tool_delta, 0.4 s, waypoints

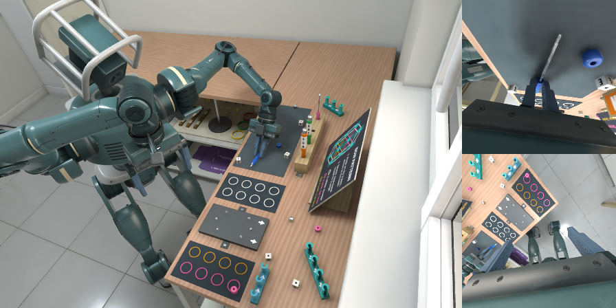R -225 538 503, 0 100 0, -81 0 -59, 110. L -7 858 883, -30 83 -47, 84 -1 -54, 13. Base. Camera 1638, -9 69 72, 99 13 0

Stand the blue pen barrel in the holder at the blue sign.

R500500500 L494503486502503501487 B500500500
